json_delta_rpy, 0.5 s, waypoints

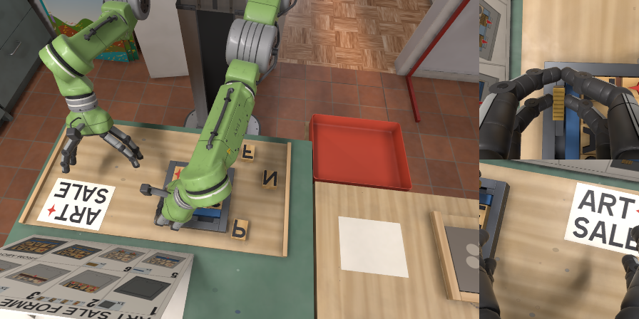R 556 -180 120, 49 12 -87, 22 -98 -1, 126, tips 18 -82 142, 18 84 141, -18 83 141, -18 -84 141. L 642 -8 72, 0 -46 -89, -100 -1 0, 0, tips 18 8 143, 18 -5 142, -18 -13 146, -18 12 146. Base. Camera 834 180 751, -47 -3 -88, -12 99 3

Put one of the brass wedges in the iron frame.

{"right": {"position": {"x": 0.0, "y": -0.1, "z": 0.0}, "grip": 0.91, "thumb": {"thumb_x": 0.0, "thumb_y": 14.3, "thumb_z": 4.9}, "index": {"index_x": 0.0, "index_y": -22.5, "index_z": 5.5}, "middle": {"middle_x": 0.0, "middle_y": -23.8, "middle_z": 5.0}, "ring": {"ring_x": 0.0, "ring_y": 23.2, "ring_z": 5.5}}, "left": {"position": {"x": -2.3, "y": 0.8, "z": -10.0}, "rotation": {"roll": -4.2, "pitch": -0.3, "yaw": 0.0}, "thumb": {"thumb_x": 0.0, "thumb_y": -10.9, "thumb_z": -5.8}, "index": {"index_x": 0.0, "index_y": 15.2, "index_z": -8.3}, "middle": {"middle_x": 0.0, "middle_y": 24.6, "middle_z": -12.8}, "ring": {"ring_x": 0.0, "ring_y": -24.6, "ring_z": -12.8}}, "base": {"forward": 0.0, "left": 0.1, "turn_left": 0.0}}
